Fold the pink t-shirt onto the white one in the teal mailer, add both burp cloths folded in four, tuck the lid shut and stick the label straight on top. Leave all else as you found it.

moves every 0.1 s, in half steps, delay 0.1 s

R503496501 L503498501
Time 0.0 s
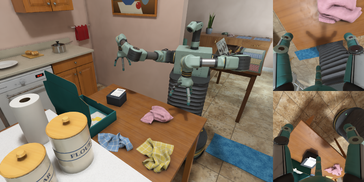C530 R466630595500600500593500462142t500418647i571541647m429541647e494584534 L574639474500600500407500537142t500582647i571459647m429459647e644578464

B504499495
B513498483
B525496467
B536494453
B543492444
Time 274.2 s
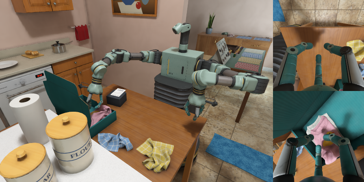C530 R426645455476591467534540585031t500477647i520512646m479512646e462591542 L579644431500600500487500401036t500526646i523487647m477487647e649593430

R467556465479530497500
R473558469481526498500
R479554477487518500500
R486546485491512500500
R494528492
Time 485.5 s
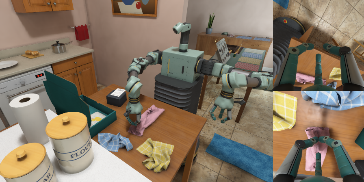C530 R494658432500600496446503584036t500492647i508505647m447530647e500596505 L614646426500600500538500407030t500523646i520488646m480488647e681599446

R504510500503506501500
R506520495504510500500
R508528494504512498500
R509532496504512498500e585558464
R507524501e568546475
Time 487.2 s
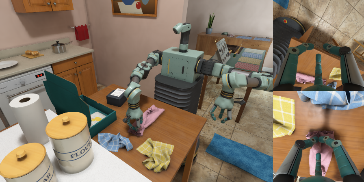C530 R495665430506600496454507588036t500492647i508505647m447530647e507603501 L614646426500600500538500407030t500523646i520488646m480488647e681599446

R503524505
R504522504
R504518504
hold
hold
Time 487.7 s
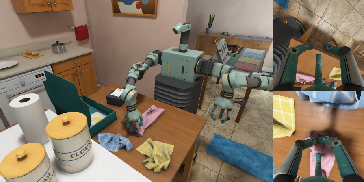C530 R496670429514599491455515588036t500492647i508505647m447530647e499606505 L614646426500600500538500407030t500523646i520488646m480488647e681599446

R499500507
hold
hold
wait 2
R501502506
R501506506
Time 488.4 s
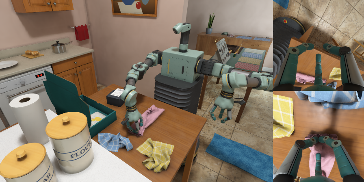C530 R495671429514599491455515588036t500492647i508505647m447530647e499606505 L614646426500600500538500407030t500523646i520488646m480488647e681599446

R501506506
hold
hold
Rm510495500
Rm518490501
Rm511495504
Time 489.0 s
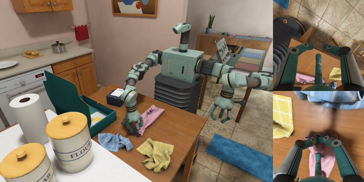C530 R495671429514599491455515588034t500492647i508504647m449528647e499607505 L614646426500600500538500407030t500523646i520488646m480488647e681599446

Rm518491499
Rm519490498
Rm519490497
Rm516492498
Rm515493498
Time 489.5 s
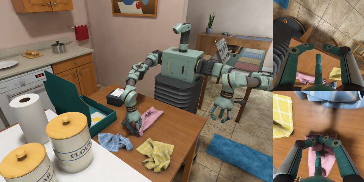C530 R496671430514599491455514588018t500492647i508504647m470516647e499607504 L614646426500600500538500407030t500523646i520488646m480488647e680599446

Rm514493497
Rm514492496
Rm514492496
Rm514492495
Rm514492495
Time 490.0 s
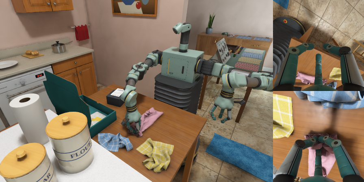C530 R495671430514599491455515588010t500491647i508503647m481510646e499607505 L614646426500600500538500407030t500523646i520488646m480488647e680599446

Rm515492494
hold
Rm515492493
Rt500501499m515492492
R500500504498500501500
R496494502495502503500m515492492
R492484497489504505500
R485470492483508511500m515492493
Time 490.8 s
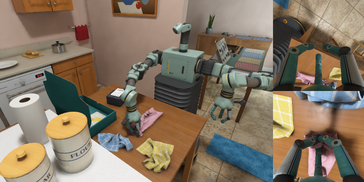C530 R495671429514599490455515588009t500490647i509502647m484509646e498607505 L614646426500600500538500407030t500523646i520488646m480488647e680599446

R479458490478510513500
R478450487473510518500m515492492
R478448487470510520500m515492492
R482450487467508523500m515492492
R487450491467508523500
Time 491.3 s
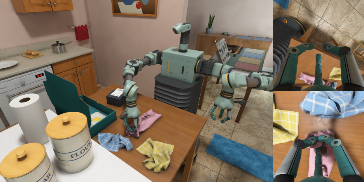C530 R491664426503597475458524588009t500490647i510502647m486508645e488600511 L614646426500600500538500407030t500523646i520488646m480488647e681599446

R496448502470508524500m515492492
R504446513474508524500
R513448527477508525500
R520452535480506523500m515491492
R525458541482506522500
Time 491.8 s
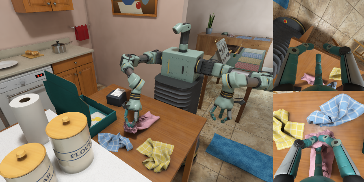C530 R490654426484589457458534584009t500489648i511502648m487508645e481591519 L614646426500600500538500407030t500523646i520488646m480488647e681599446

R527464545483504520500
R529472548485504519500m515491492
R529478548487504515500
R526484543491502513500
R521488534494502510500m515491491
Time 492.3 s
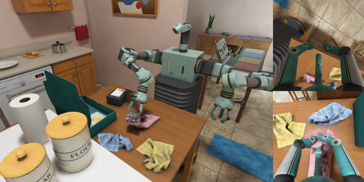C530 R495647434470580447456537582009t500488648i511501648m488507645e478582524 L614646426500600500538500407030t500523646i520488646m480488647e681599446

R513494522
hold
hold
hold
hold
hold
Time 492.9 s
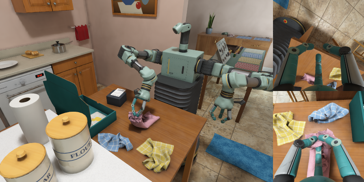C530 R497646438466577446455538581009t500488648i512501648m488507645e479579525 L614646426500600500538500407030t500523646i520488646m480488647e681599446

R501496502498500501500
R500496500
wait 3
R500498504
R505498511499500503500
R513498521498502505500
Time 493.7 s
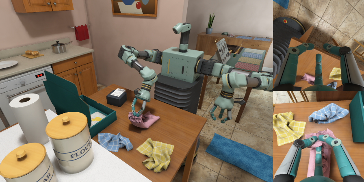C530 R498646437466576445455538581009t500488648i512501648m488507645e479579525 L614646426500600500538500407030t500523646i520488646m480488647e681599446

R522498531496506509500
R530500543496508513500
R536500549495508516500
R537502551493508517500
R539506550492508515500
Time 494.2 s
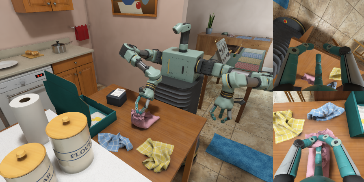C530 R503646444458572445455536582009t500488648i512501648m488507645e482576524 L614646426500600500538500407030t500523646i520488646m480488647e681599446

R538510548491506513500
R536516549490504512500
R535520547490502512500
R534526546488502513500
R533528544487502511500
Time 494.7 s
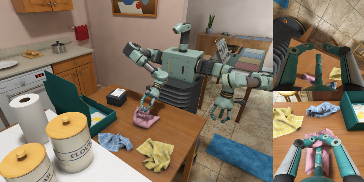C530 R510649453450564442454538581009t500488648i512501648m489507645e488573519 L614646426500600500538500407030t500523646i520488646m480488647e680599446

R532532542489504510500e556502461
R531536540490504507500e569494459
R530540538492502506500e590486457
R527540536492502506500e597486458
R521536529494502505500e589492464
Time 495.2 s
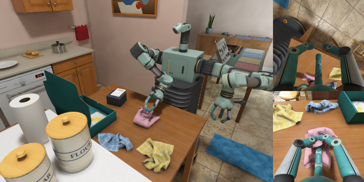C530 R516656461445556438453541578009t500488648i512501648m489507644e501572511 L614646426500600500538500407030t500523646i520488646m480488647e680599446

R515528521495502503500e573498472
R507518514
R503508510498500501500
hold
hold
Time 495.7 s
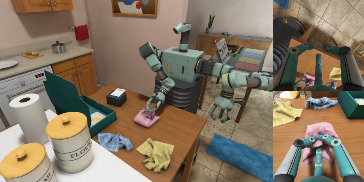C530 R519661464443553437453542577009t500488648i512501648m489507644e515571506 L614646426500600500538500407030t500523646i520488646m480488647e680599446

hold
R506498499501500497500
R511500495504500496500
R514502493506500495500
R514502493506500495500
R512502496504500496500
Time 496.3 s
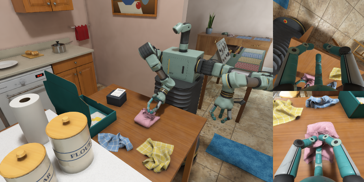C530 R520662463444555438453542578009t500488648i512501648m489507644e514571506 L614646426500600500538500407030t500523646i520488646m480488647e680599446

hold
hold
hold
hold
Rt500492498i505510498m494503502
Rt500486498i510514498m489505503
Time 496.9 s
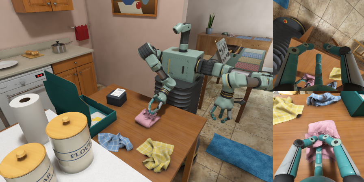C530 R522662463445557439454541579009t500488648i512501648m489507645e514571506 L614646426500600500538500407030t500523646i520488646m480488647e680599446

Rt500486498i511515498m488506503
Ri508507500
Rt500499500i502500501m499501500
Rt500504499i496495499m508495497
Rt500514496i484489493m520489491
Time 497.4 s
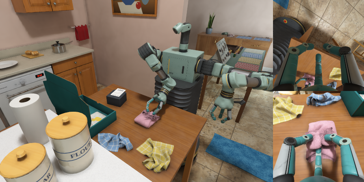C530 R522662463445557439454541579035t500474646i522514646m478513647e514571506 L614646426500600500538500407030t500523646i520488646m480488647e680599446

Rt500521491i474484485m528484483
Rt500518492m523487485
Rt500510496i488494494m513492493
Rt500505499i495498498m507496497
Rt500502500i498500500m504498499
R504498507501500497500t500501501i500500501m502499500
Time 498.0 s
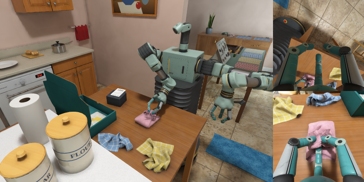C530 R522662463445557439454541579010t500485643i511505642m491506643e514571506 L614646426500600500538500407030t500523646i520488646m480488647e680599446

R507500514506500495500t500500501i501501501m501499500
R513500522514500488500i501501501m500499500
R517500530521500483500t500500501i501501501m500499500
R518496531527500478500i501501501m499500501
R517492530528500475500i501501501
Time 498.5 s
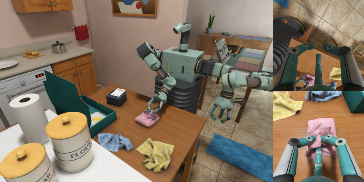C530 R524663465449564443456538581014t500482646i513507644m489507645e510571507 L614646426500600500538500407030t500523646i520488646m480488647e680599446

R513484525529498474500i501501501
R510474520529498474500
R504466513530496476500
R497460504530496476500
R488454495529494474500
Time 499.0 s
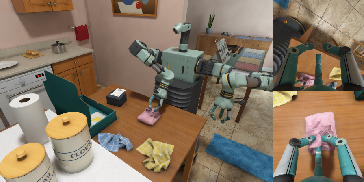C530 R527660470462582457461528588016t500482646i515508646m488507646e498568515 L614646426500600500538500407030t500523646i520488646m480488647e680599446

R479450486529494474500
R474452479529494474500m500500501
R470458477529494474500
R467468470528494475500
R462482463528496475500
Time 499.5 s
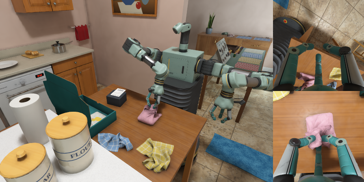C530 R523652468479595475462515591017t500482646i515508646m487508647e487567524 L614646426500600500538500407030t500523646i520488646m480488647e680599446

R456490457529498477500
R453496454527498478500m501499499
R456496457524500481500
R464498464517500485500
R477496476511500490500
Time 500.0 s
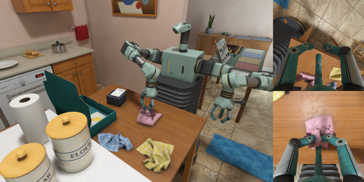C530 R515650459495600495462503592016t500482646i515508646m488507646e485573522 L614646426500600500538500407030t500523646i520488646m480488647e681599446

R486498489
R494496496
hold
hold
hold
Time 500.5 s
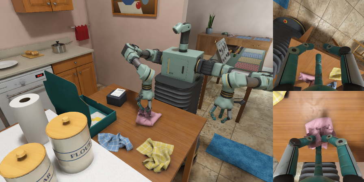C530 R512650456500600499462500593016t500482646i515508646m488507646e486575520 L614646426500600500538500407030t500523646i520488646m480488647e681599446

R503498505496500504500
R504498509491500509500
R508500512483498515500
R510500515478498518500
R513502518473498522500e503470514
R515502521471500523500
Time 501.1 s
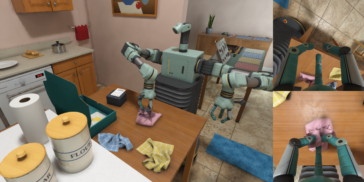C530 R513650457493599492461505592016t500482646i515508646m488507646e485573522 L614646426500600500538500407030t500523646i520488646m480488647e681599446

R518504522471500523500
R520506521471498523500
R520508521471498523500
R520508521471498523500
R521510523471498523500
